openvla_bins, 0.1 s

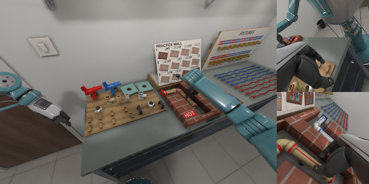R 348 28 621, -2 68 73, 94 -24 25, 15, tips 17 27 124, 16 68 125, 7 45 63. L -342 140 416, -1 73 68, -98 -14 14, 29, tips 15 -17 124, 15 -77 125, 6 -44 74. Base. Head 0 43. Camera 509, 0 -73 -68

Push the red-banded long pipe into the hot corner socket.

128 125 125 128 128 128 45 127 127 128 128 128 128 128 127 130 128 128 128 128 128 128 76 128 128 128 128 128 128 128 128 128 128 128 128 128 128
